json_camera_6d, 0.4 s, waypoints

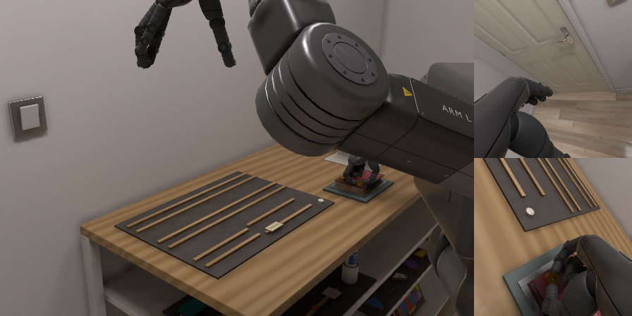R 378 83 1526, 0 94 35, -99 -6 15, 6, tips 16 33 107, 20 62 109, 7 44 70, -10 41 62, -22 41 56. L -70 -143 710, 0 94 35, 100 3 -8, 96, tips 15 12 123, 21 -106 124, 4 -106 125, -13 -107 122, -28 -104 102. Base. Camera 646, 0 -94 -35
{"right": {"position": [0.378, 0.083, 1.526], "rotation": [-0.162, 0.347, -0.924, -0.987, -0.059, 0.150], "gripper": 0.006, "thumb": [0.016, 0.033, 0.107], "index": [0.020, 0.062, 0.109], "middle": [0.007, 0.044, 0.070], "ring": [-0.010, 0.041, 0.062], "little": [-0.022, 0.041, 0.056]}, "left": {"position": [-0.070, -0.143, 0.710], "rotation": [0.090, -0.348, 0.933, 0.996, 0.034, -0.084], "gripper": 0.096, "thumb": [0.015, 0.012, 0.123], "index": [0.021, -0.106, 0.124], "middle": [0.004, -0.106, 0.125], "ring": [-0.013, -0.107, 0.122], "little": [-0.028, -0.104, 0.102]}, "base": [0.000, 0.000, 0.000]}

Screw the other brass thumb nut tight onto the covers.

{"right": {"position": [0.377, 0.083, 1.526], "rotation": [-0.162, 0.347, -0.924, -0.987, -0.058, 0.151], "gripper": 0.010, "thumb": [0.020, 0.029, 0.106], "index": [0.017, 0.066, 0.108], "middle": [0.007, 0.044, 0.069], "ring": [-0.010, 0.041, 0.062], "little": [-0.022, 0.041, 0.055]}, "left": {"position": [-0.070, -0.143, 0.710], "rotation": [0.090, -0.348, 0.933, 0.996, 0.034, -0.084], "gripper": 0.096, "thumb": [0.015, 0.012, 0.123], "index": [0.021, -0.106, 0.124], "middle": [0.004, -0.106, 0.125], "ring": [-0.013, -0.107, 0.122], "little": [-0.028, -0.104, 0.102]}, "base": [0.000, 0.000, 0.000]}
